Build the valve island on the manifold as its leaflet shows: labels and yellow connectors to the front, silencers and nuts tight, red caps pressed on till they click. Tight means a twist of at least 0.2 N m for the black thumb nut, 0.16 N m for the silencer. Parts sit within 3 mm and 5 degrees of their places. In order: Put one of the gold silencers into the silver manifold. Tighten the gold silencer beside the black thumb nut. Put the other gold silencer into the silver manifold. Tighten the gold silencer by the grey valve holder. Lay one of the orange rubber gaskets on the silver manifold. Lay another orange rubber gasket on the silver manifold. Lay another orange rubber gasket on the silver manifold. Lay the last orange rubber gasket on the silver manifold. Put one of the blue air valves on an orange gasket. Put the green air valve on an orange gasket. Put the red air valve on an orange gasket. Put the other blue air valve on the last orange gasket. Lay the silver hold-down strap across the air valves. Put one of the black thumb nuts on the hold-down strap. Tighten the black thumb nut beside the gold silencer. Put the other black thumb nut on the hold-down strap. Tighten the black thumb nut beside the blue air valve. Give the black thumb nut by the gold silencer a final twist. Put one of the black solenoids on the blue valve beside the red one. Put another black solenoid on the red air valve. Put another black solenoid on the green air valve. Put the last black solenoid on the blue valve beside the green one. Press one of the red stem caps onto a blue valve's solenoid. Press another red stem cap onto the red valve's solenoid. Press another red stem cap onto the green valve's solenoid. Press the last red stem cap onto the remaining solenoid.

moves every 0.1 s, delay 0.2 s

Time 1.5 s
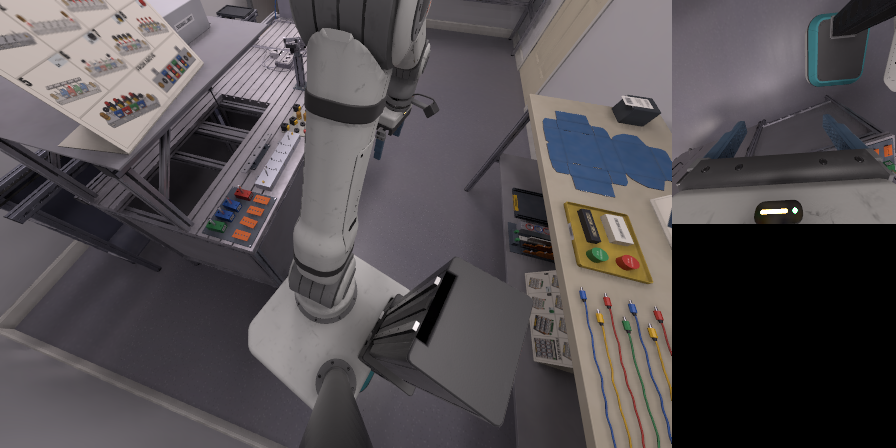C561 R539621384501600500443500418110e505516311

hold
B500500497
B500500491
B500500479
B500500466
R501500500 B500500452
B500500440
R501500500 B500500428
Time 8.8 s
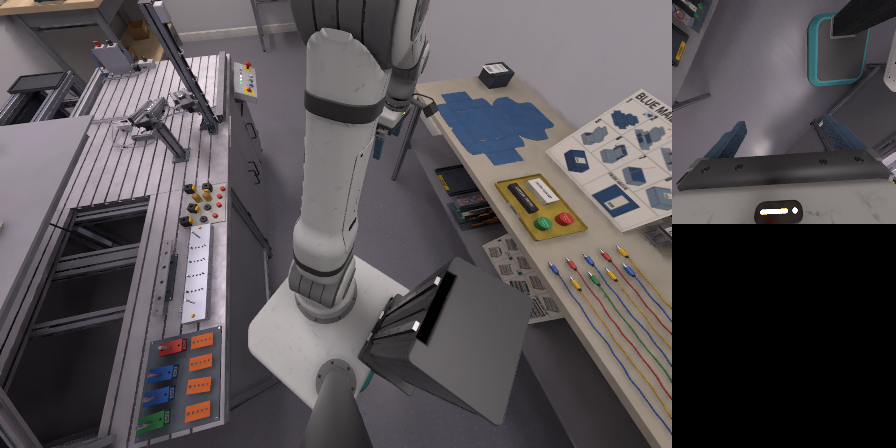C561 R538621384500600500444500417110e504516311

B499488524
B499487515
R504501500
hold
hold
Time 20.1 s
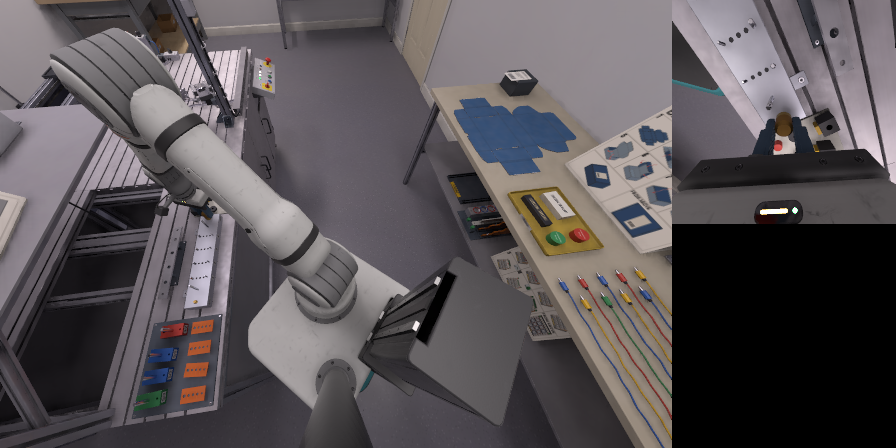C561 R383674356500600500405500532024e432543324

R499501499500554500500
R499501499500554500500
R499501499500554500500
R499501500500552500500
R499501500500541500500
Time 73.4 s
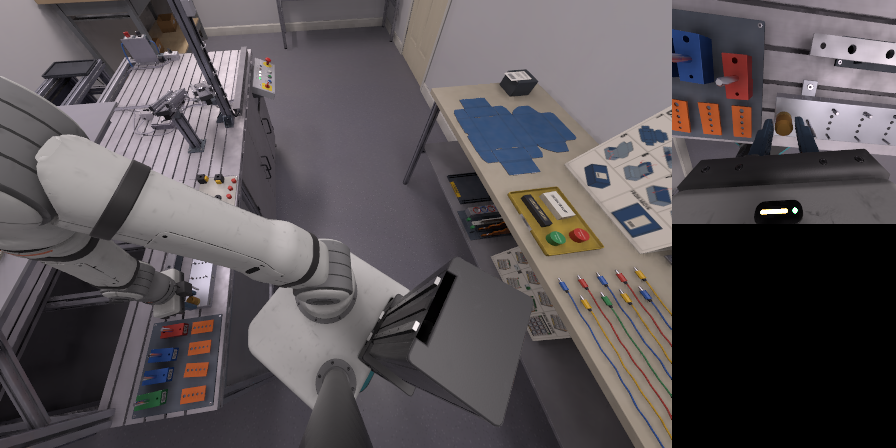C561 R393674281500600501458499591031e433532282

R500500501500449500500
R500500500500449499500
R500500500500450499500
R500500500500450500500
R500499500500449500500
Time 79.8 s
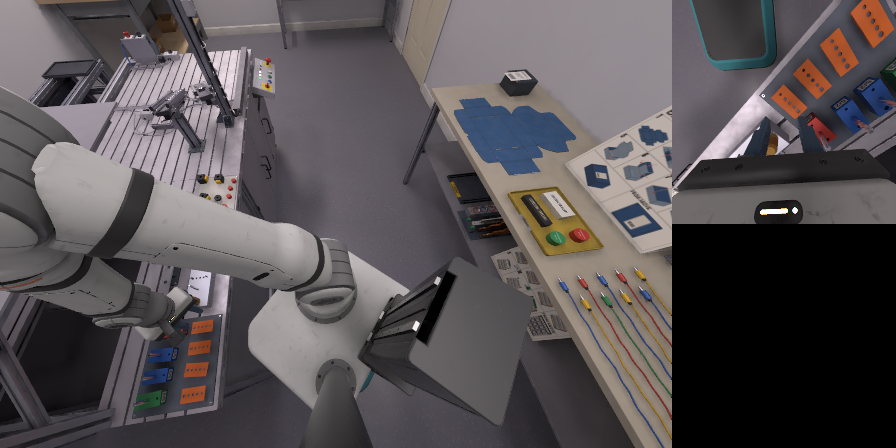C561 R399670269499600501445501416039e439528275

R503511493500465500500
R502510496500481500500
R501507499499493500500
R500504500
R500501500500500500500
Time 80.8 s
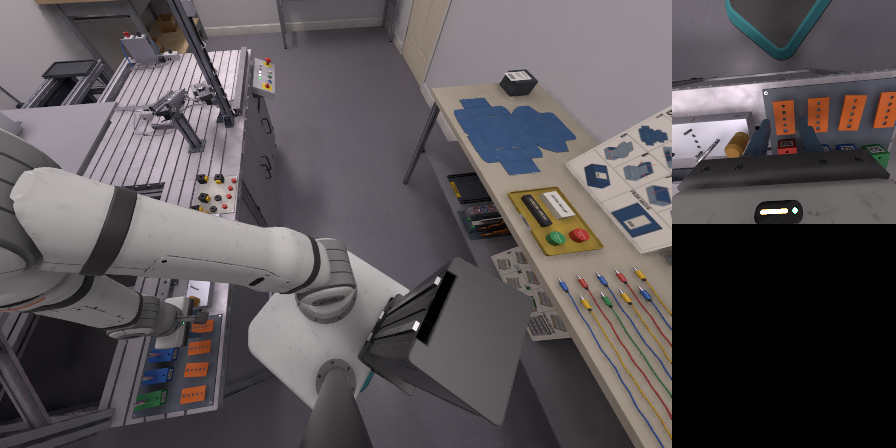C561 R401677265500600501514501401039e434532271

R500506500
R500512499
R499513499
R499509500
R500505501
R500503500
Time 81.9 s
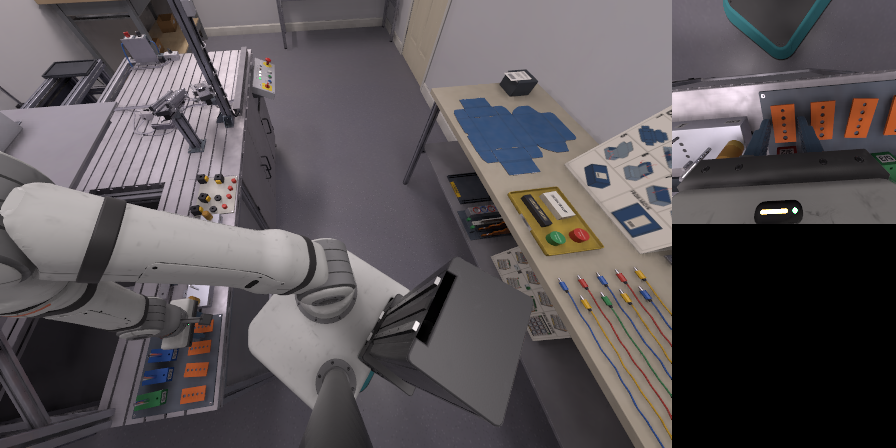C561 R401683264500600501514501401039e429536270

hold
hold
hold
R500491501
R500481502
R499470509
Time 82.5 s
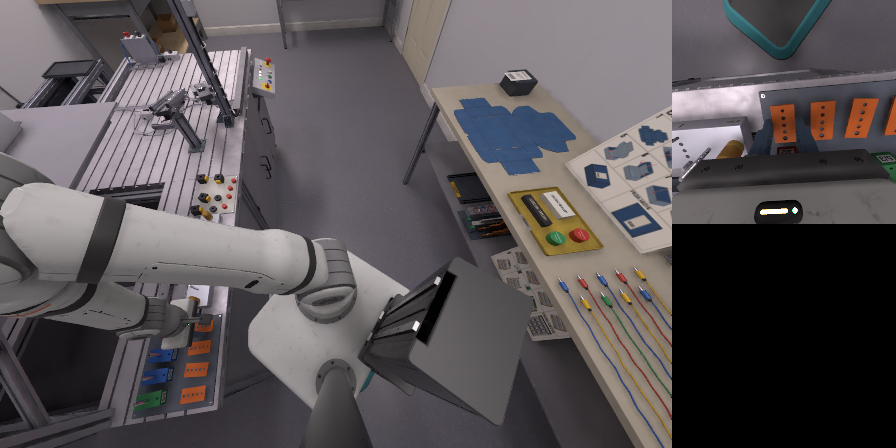C561 R401683264500600501514501401031e429536270

R497465517
R494468529
R491475539
R489484547
R489491550
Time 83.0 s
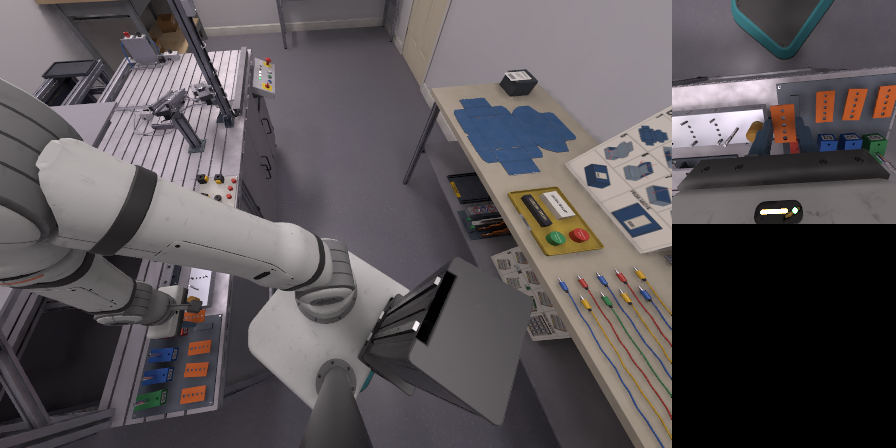C561 R399668272500600500514500401031e440527277

R489497552
R489500552
R489502552
R489502552
R488503553
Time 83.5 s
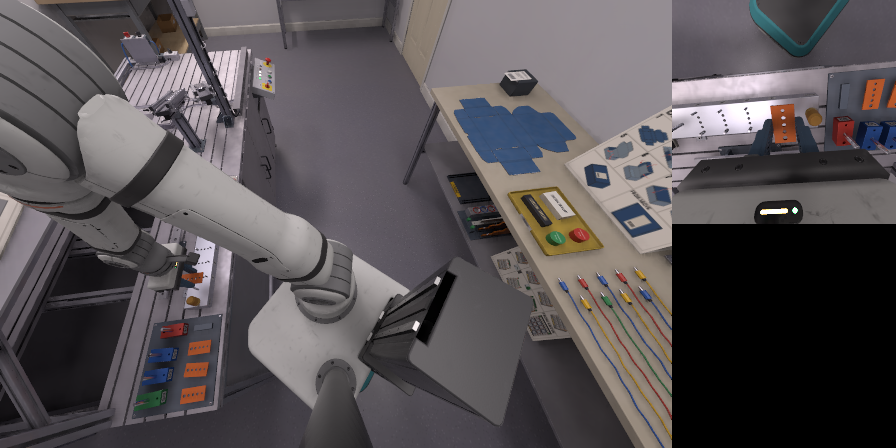C561 R394664298500600500514500401031e442526291

R488504553
R489507551
R490511547
R492514537
R494516525
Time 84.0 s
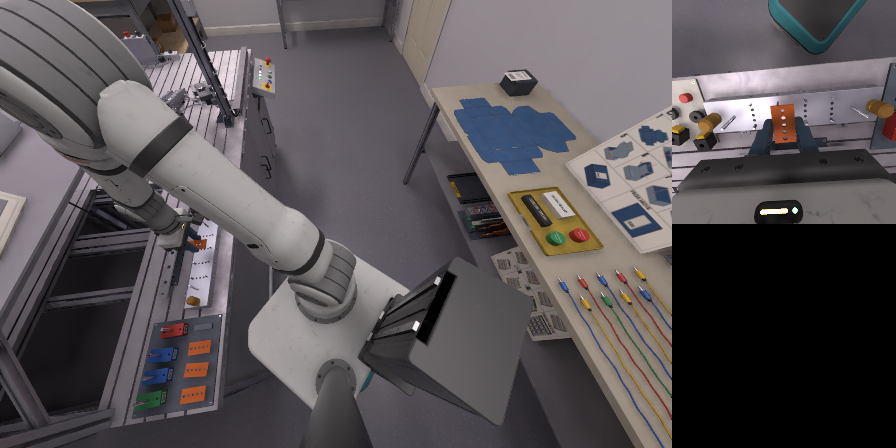C561 R388665325500600500514500401031e438531305

R497513513
R499510506
R500506501
R500504500
hold
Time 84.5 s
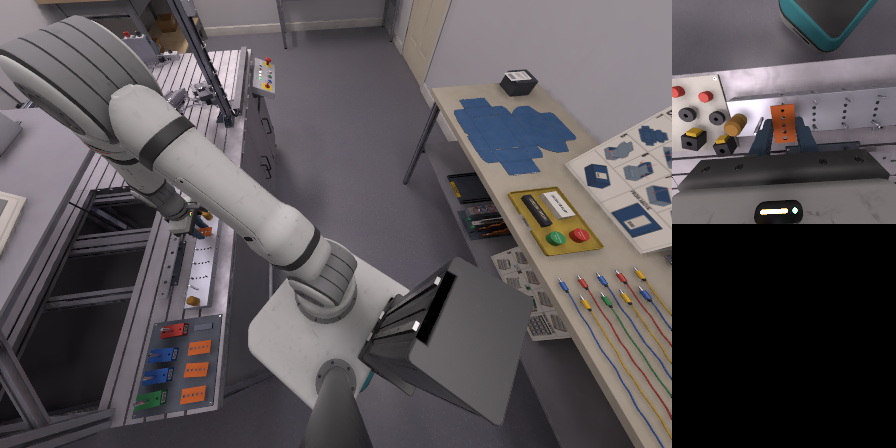C561 R386672337500600501514501401031e433537313

hold
hold
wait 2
R500502499
R500504499
R500505499
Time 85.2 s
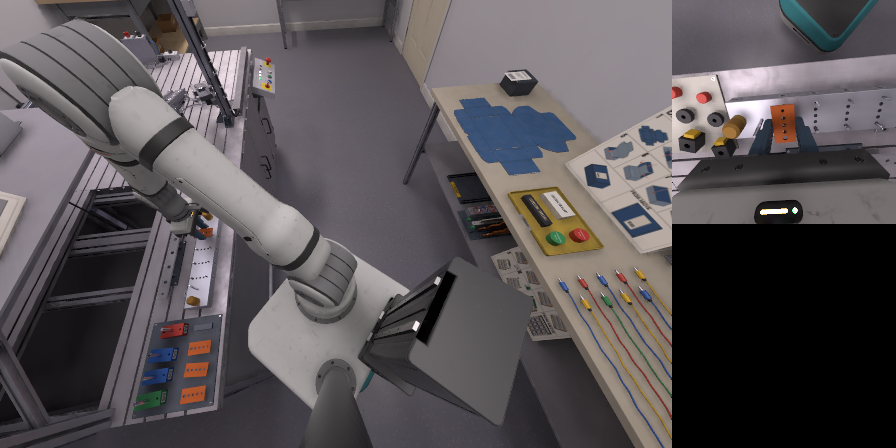C561 R386673338500600501514501401031e432538314

R500505500
R500507500
R500508500
R501507500
R501505500
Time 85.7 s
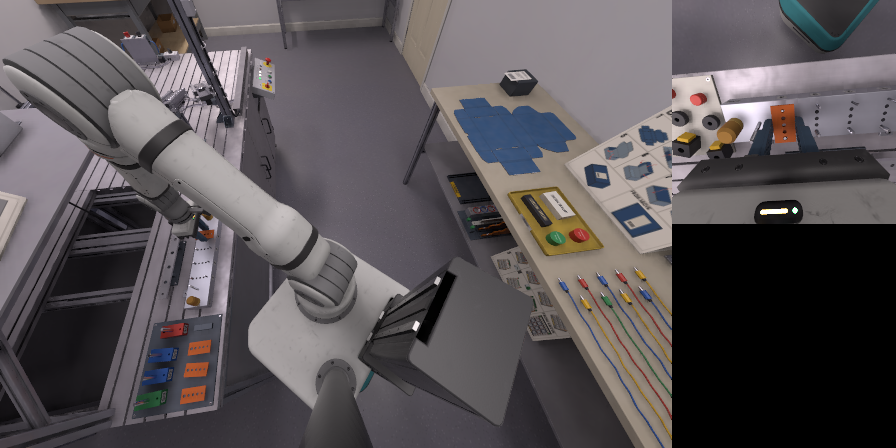C561 R385677337500600501514501401031e430540314

R500503500
hold
hold
R500501500500500500515
R500501500500500500508
hold
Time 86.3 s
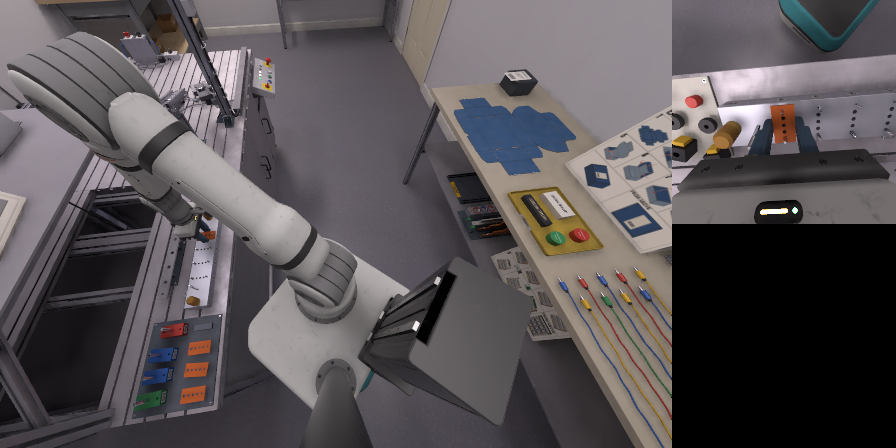C561 R386678337500600501514501401031e429541315

hold
hold
hold
hold
hold
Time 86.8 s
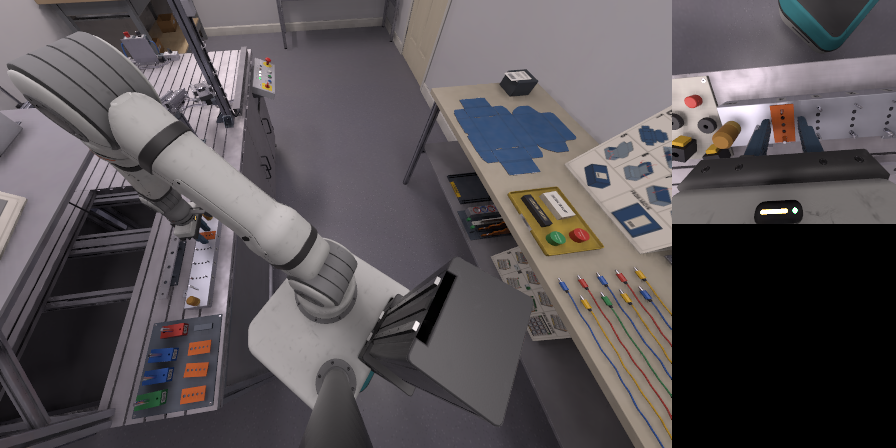C561 R386678337500600500514500401039e429541315

hold
R500492499
R501482496
R503474485
R506473473
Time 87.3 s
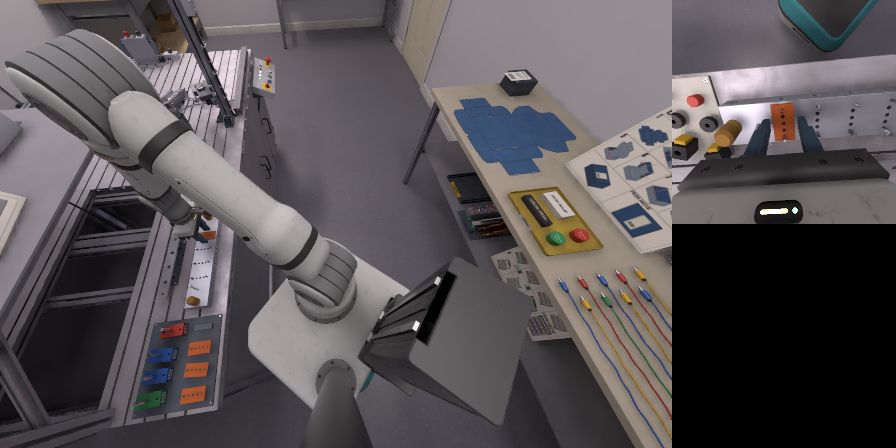C561 R386676337500600500514500401039e430540314

R508477461
R510484453
R511490448
R510495447
R510497446
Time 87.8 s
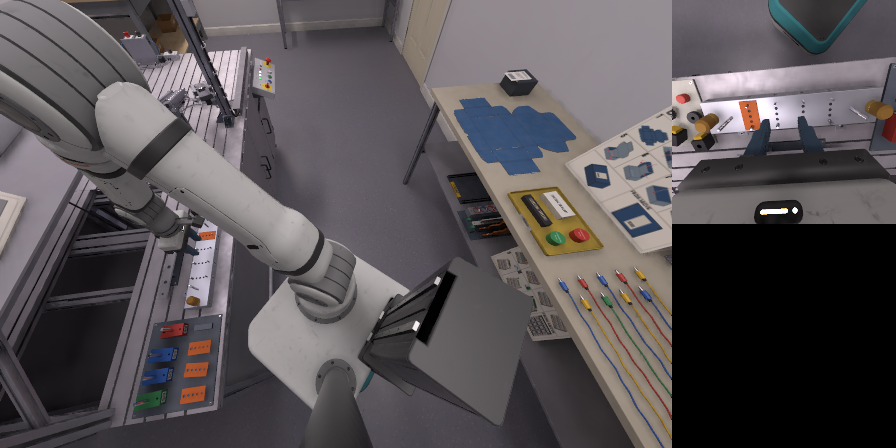C561 R389665319500600501514501401039e438530303

R511498446
R511498447
R511499447
R511499446
R511499446
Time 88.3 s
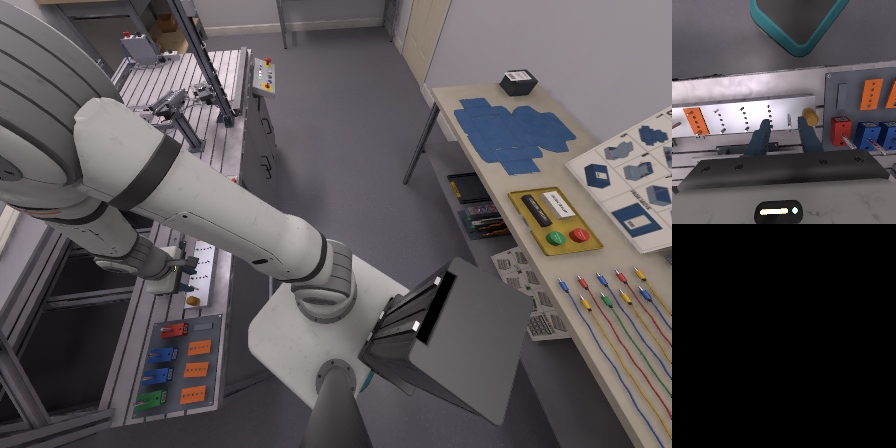C561 R395664291500600501514501401039e442526288

R511502446
R510505447
R509512451
R508518458
R506523471
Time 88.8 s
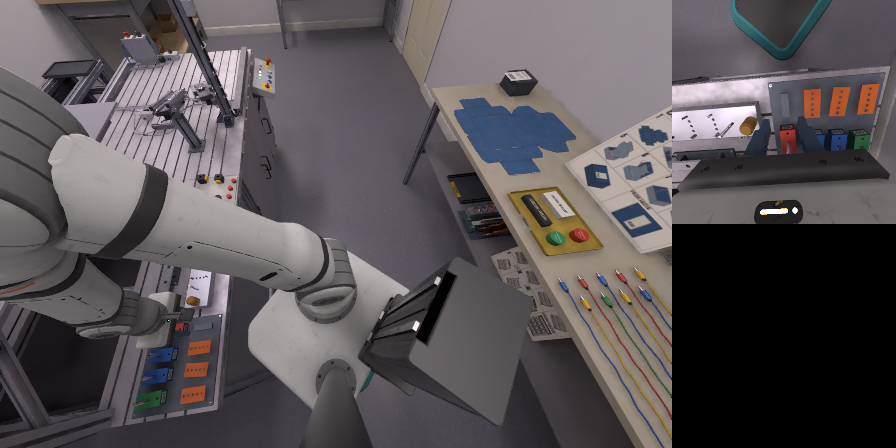C561 R400665262500600501514501401039e444525274

R503524483
R501520492
R500513497
R500507500
R500504501
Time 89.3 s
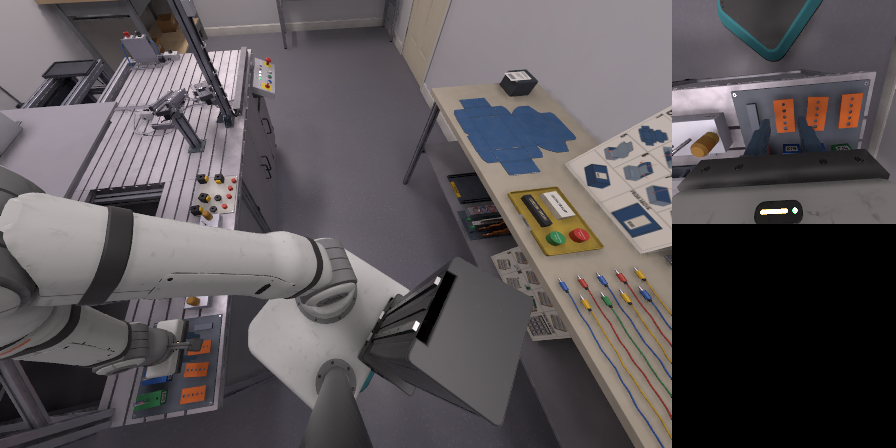C561 R403675251500600501514501401039e437531263

hold
hold
R500500500
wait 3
R499505499
R499511499
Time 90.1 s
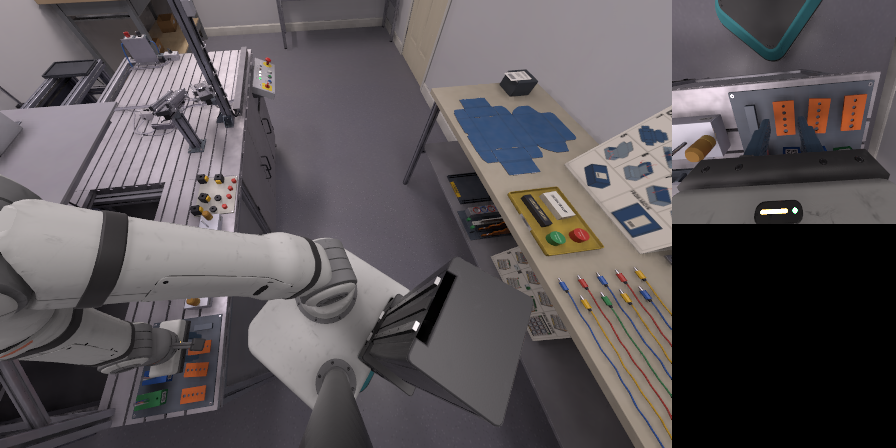C561 R403677251500600500514500401039e435533263

R499512499
R500509500
R500506500
R500504500
hold
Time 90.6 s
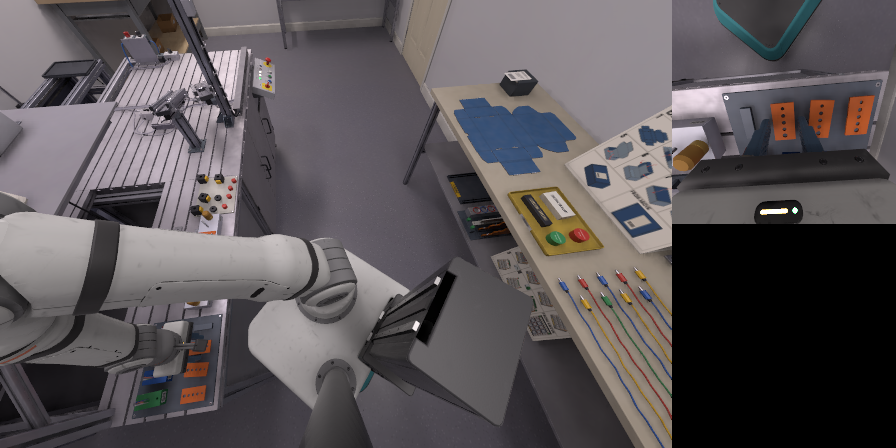C561 R402682251500600500514500401039e432536261

hold
R500500500500500500461
R500500500
hold
hold
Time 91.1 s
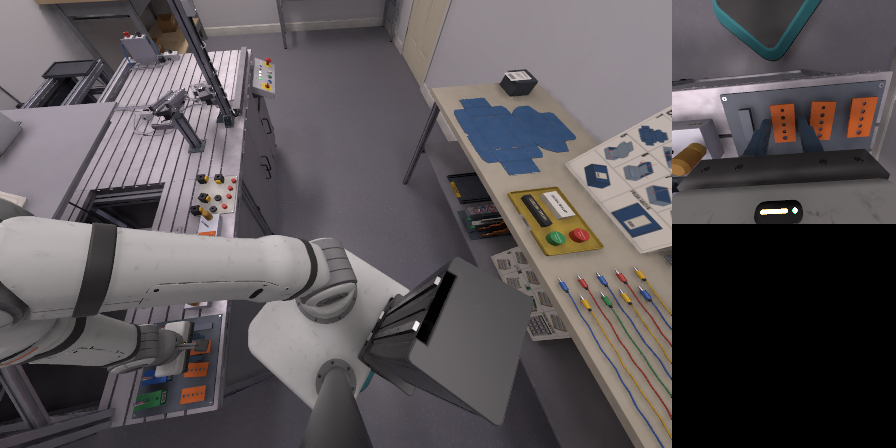C561 R402683251500600500514500401038e431536261

hold
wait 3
R500491501
R500481502
R499470509
R497465518
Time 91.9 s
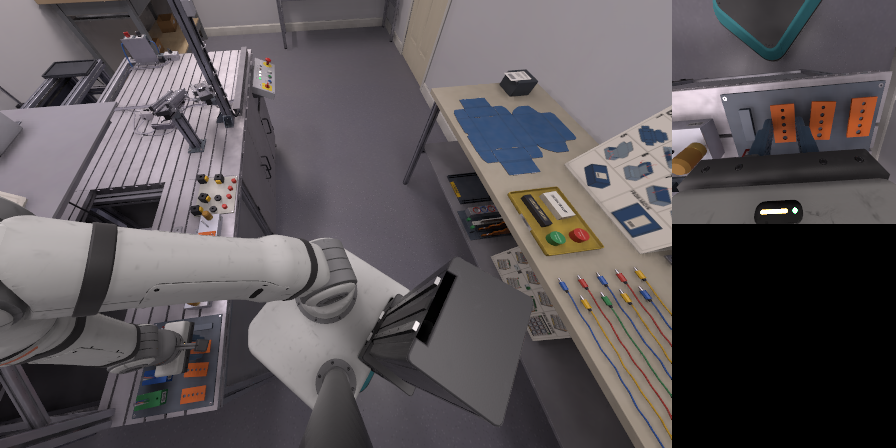C561 R402682251500600500514500401031e432536261

R493467530500500500500
R491474540
R489484547
R489492551
R489498552
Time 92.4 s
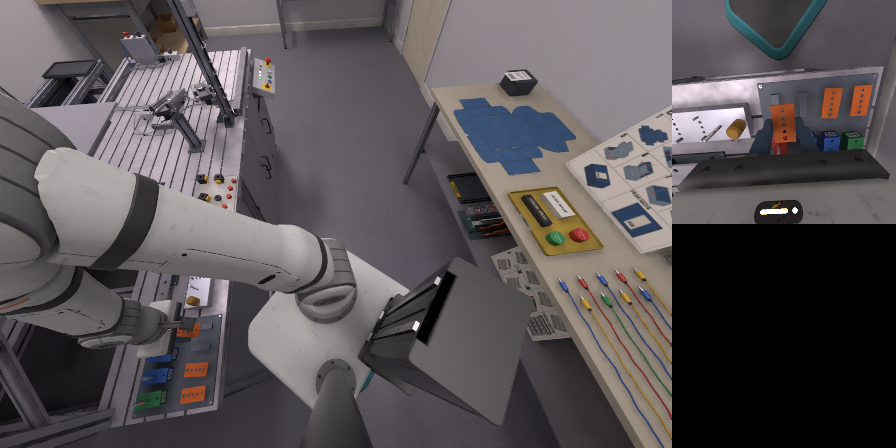C561 R400666263500600500515500401031e443526273

R489500553
R489501553
R488502553
R488503553
R488504553
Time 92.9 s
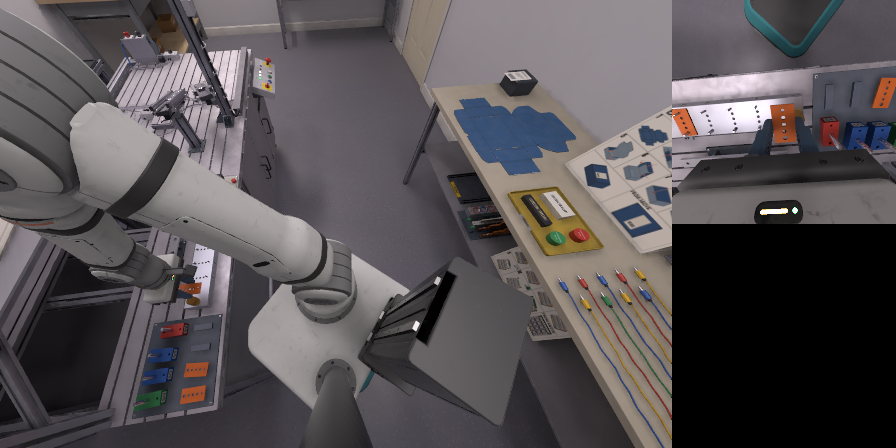C561 R394664290500600500515500401031e442526287

R489508551
R490511548
R492514538
R494516527
R496514514
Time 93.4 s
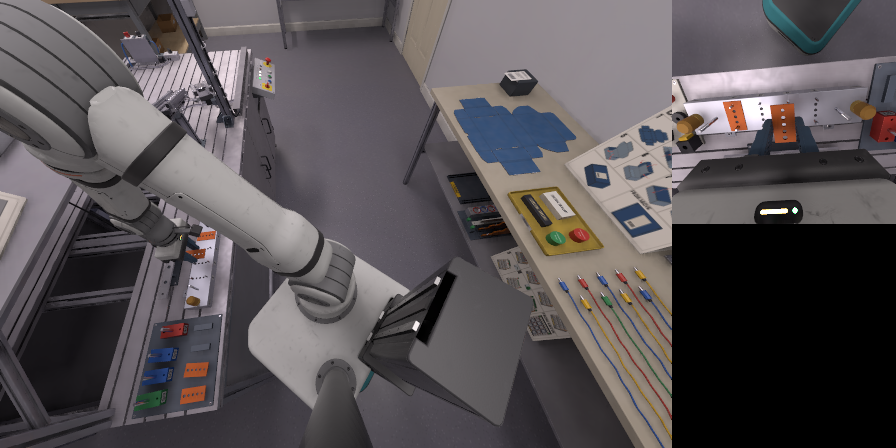C561 R389667317500600500515500401031e437531301

R499510506
R500506501
R500503500
hold
hold
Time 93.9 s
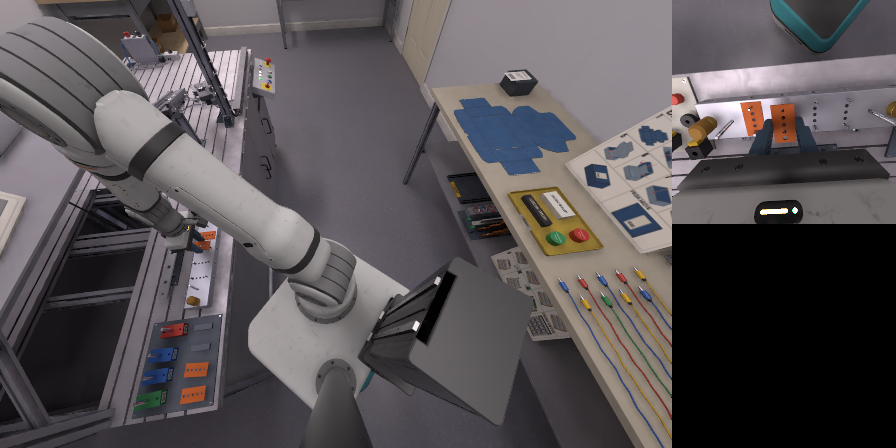C561 R387673325500600501515500401031e432535307

R500500500
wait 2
R500502499
R501505499
R501506500
R500506500
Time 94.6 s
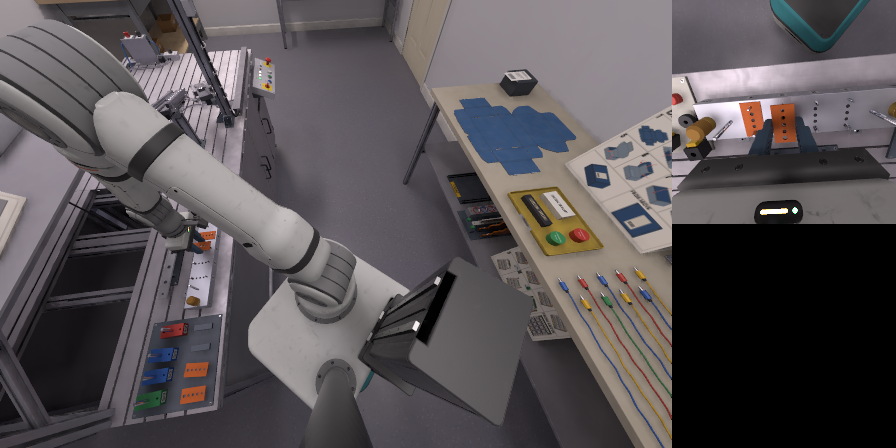C561 R387674325500600501515501401031e432536307

R500506500
R500508500
R500507500
R500506500
hold
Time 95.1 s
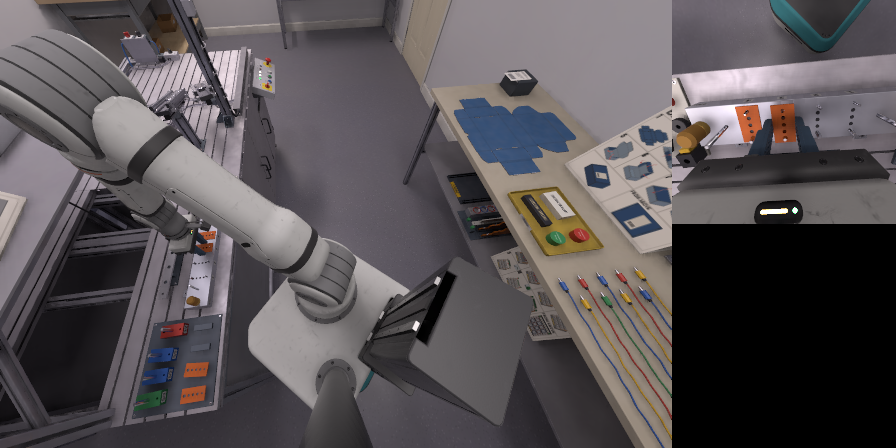C561 R387678325500600501515501401031e430538308

hold
R500501500500500500515
R500501500500500500508
hold
hold
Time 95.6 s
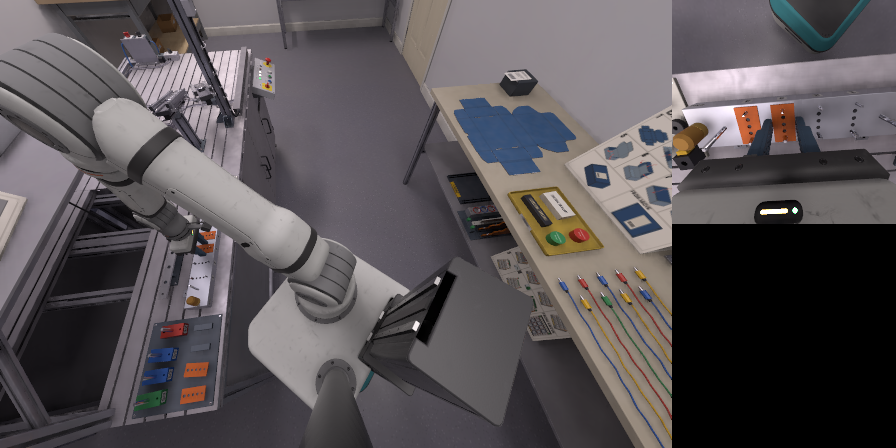C561 R387678325500600500515500401038e429539308

hold
hold
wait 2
R500492499
R501482497
R503471490
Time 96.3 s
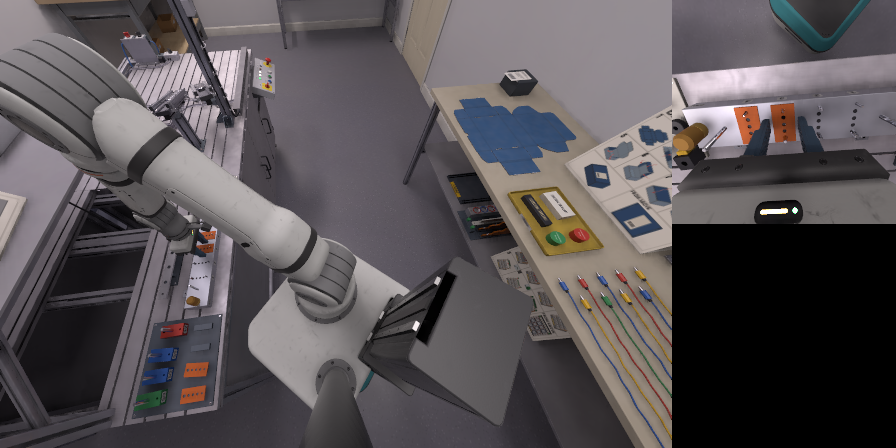C561 R387678325500600500515500401039e429539308

R504466481
R506469469500501500500
R509478458
R510489451500502500500
R510497448
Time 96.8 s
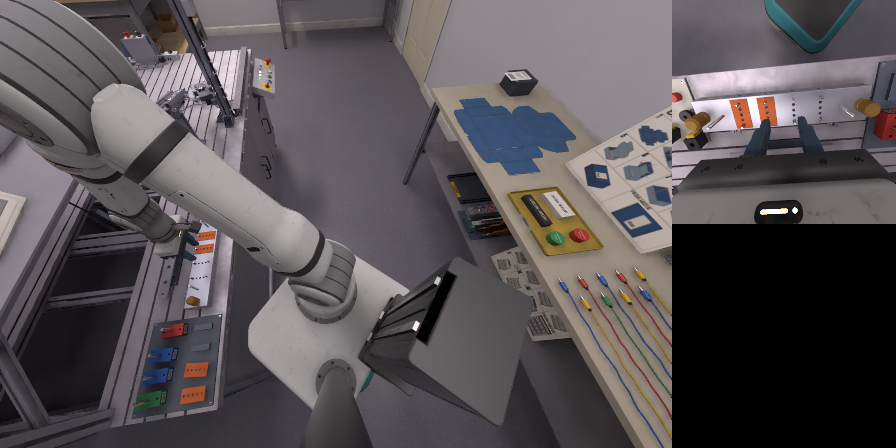C561 R389664315500600501514501401039e438529301

R511502447499502500500
R511504447
R511506447499501500500
R511507447500501500500
R511507446500502500500
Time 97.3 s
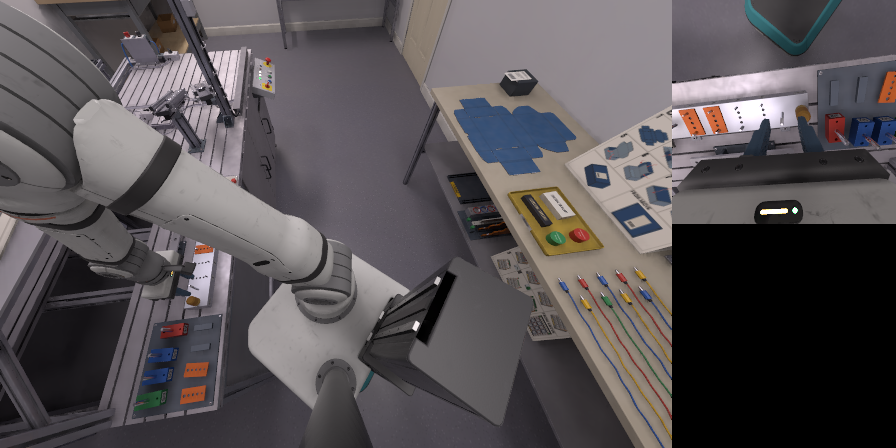C561 R394663287499600501511501401039e443525287

R511506446
R511507447499502499500
R510508447
R510511448499502500500
R510515451
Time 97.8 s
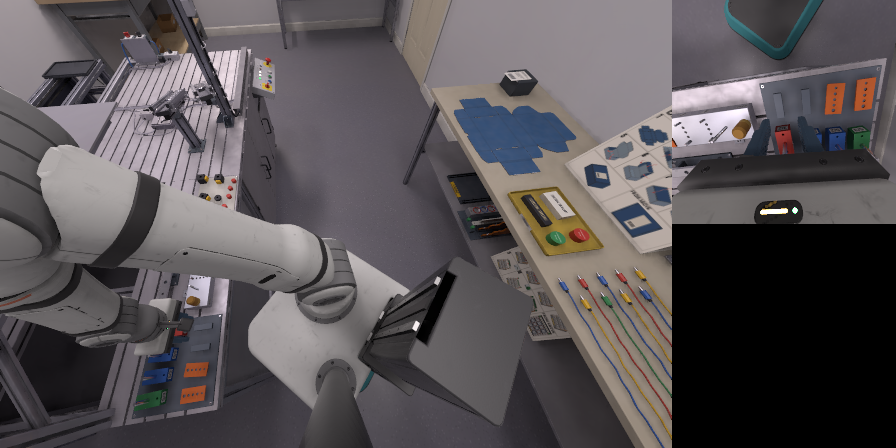C561 R400667259500600501508501400039e443526271

R507518461499501500500
R504518473
R502515485
R502511494
R500507498
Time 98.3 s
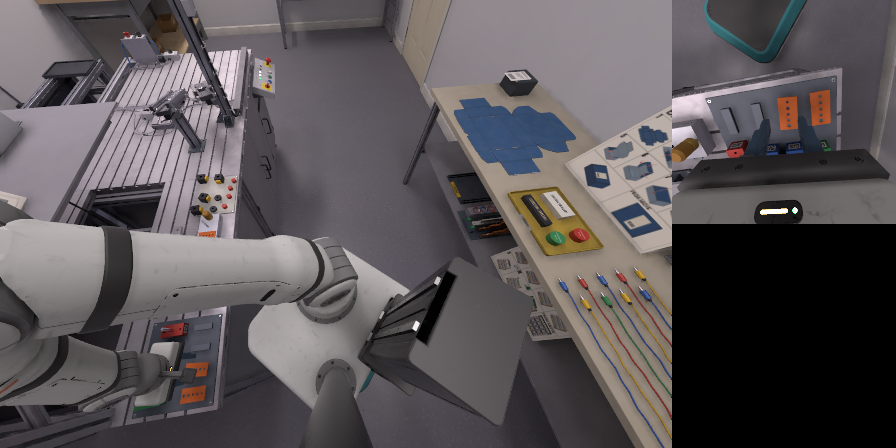C561 R404675239500600501506501400039e440531257

R500504499
hold
hold
hold
hold
hold
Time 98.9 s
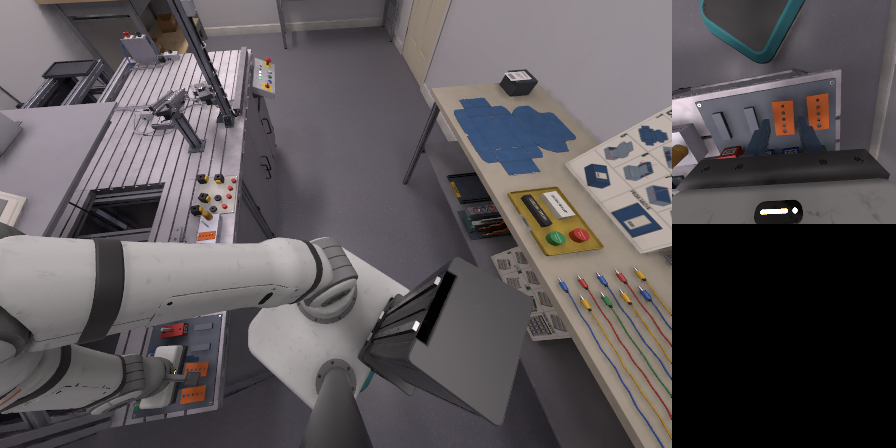C561 R404677238500600500506500400039e438534255

R499506501
R499511501
R499512500
R499509500
R500506500
R500503500
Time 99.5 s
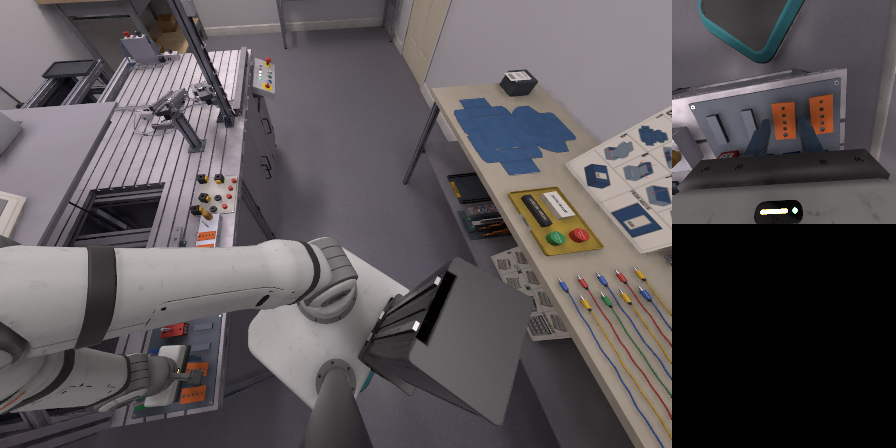C561 R404681238500600500506500400039e435536254

R500501500
hold
R500500500500501500461
hold
R500500500500500500500
hold
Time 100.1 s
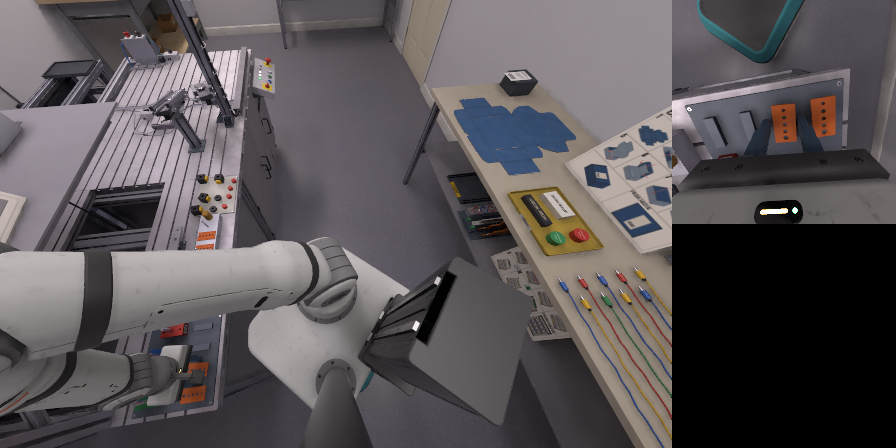C561 R404683238500600500506500400039e434537253

hold
hold
R500491501
R499482504
R497474513
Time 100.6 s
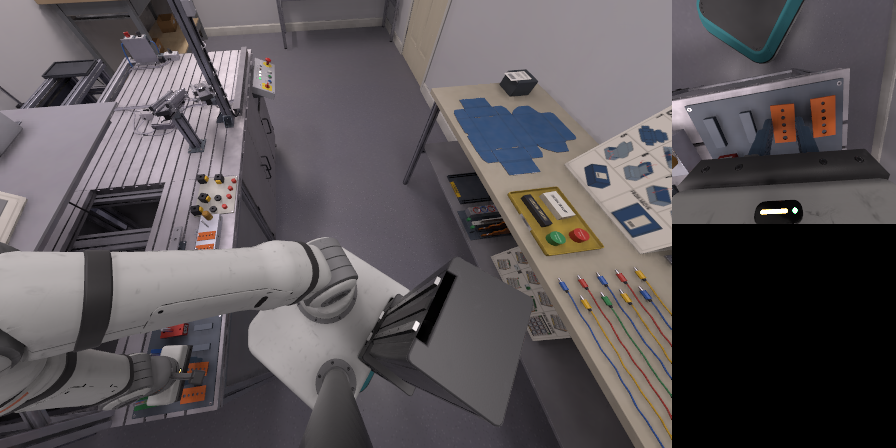C561 R404683238500600500506500400031e434537253

R495472524500499500500
R493474537
R491479546500498500500
R489485550501498500500
R489490552501498500500
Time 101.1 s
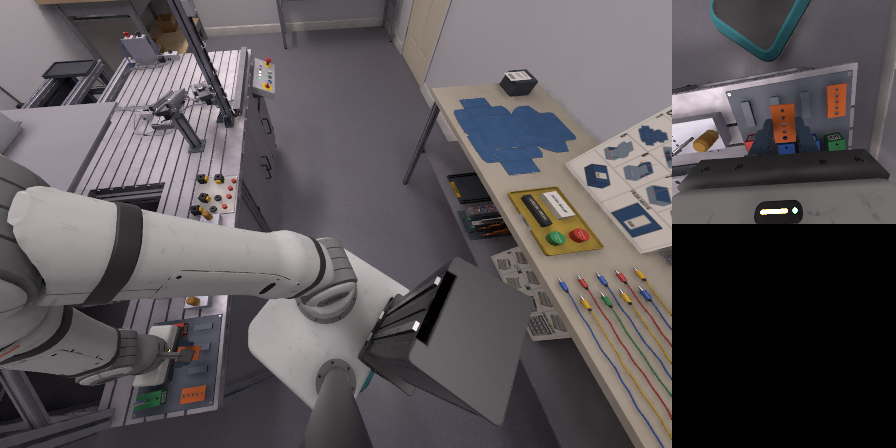C561 R401669250499600500507500400031e441529263

R490493552501498500500
R489494553
R489494553501498500500
R489494553
R488496553501498500500
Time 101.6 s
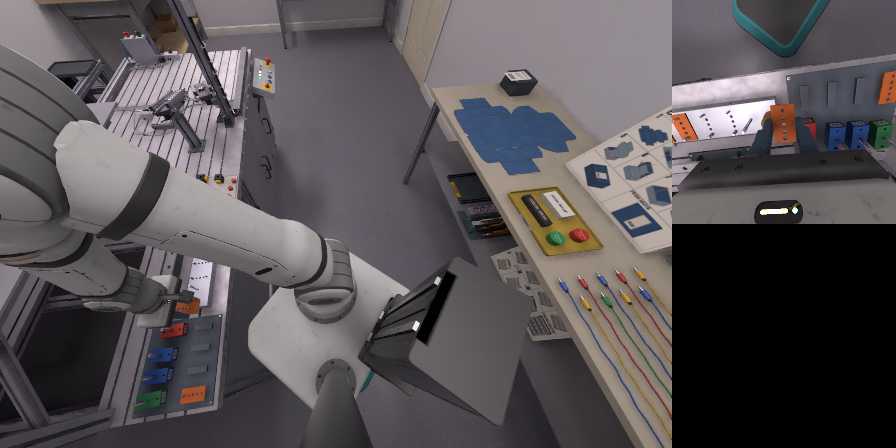C561 R396664278499600500510500401031e442526279

R488500553501498500500
R489506550501498500500
R491512545501498500500
R493518533
R495521521
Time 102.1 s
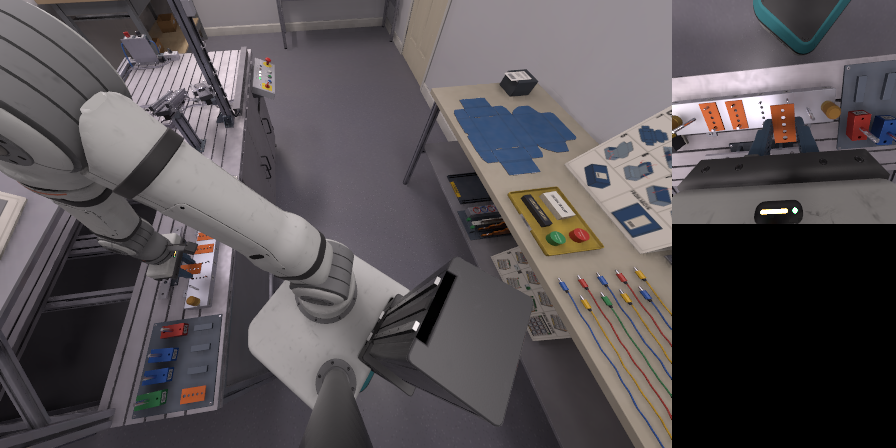C561 R391664302500600500513500401031e440527293

R497517510
R499511503
R500506500
R500504500
hold
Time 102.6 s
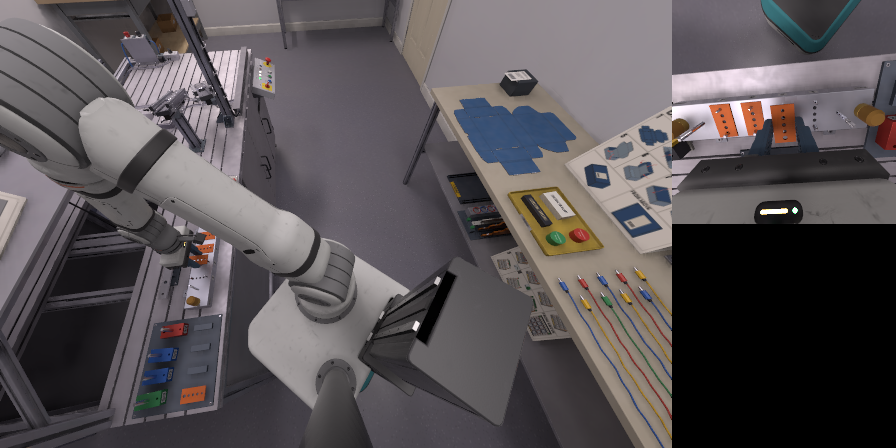C561 R388673312500600501514501401031e433533300

hold
hold
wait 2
R501502500
R501505499
R500506499
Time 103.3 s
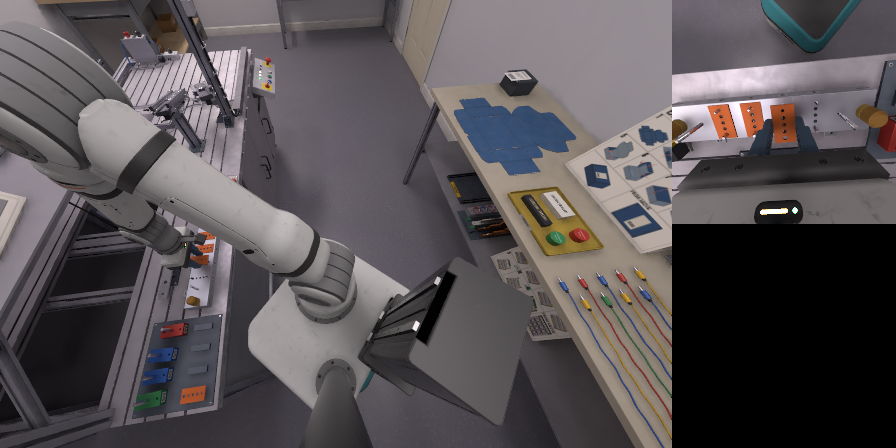C561 R389673313500600501514501401031e432534300

R500505500
R500506500
R500507500
R500507500
R500505500
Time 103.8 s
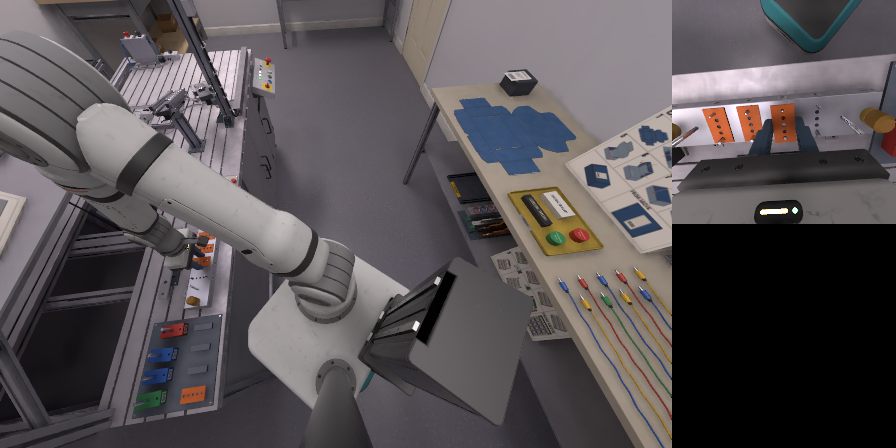C561 R389677312500600501514501401031e430535300

R500503500
R500501500
hold
hold
R500501500500500500514
R500501500500500500508
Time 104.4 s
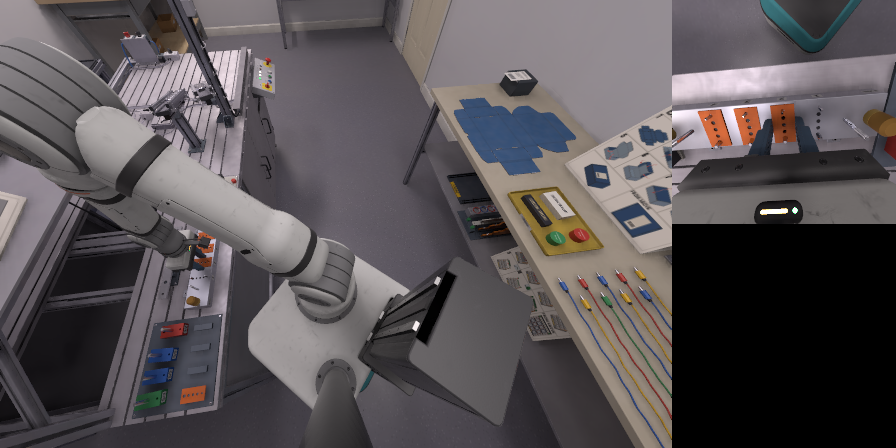C561 R389678312500600500514500401031e429537301

hold
hold
hold
hold
hold
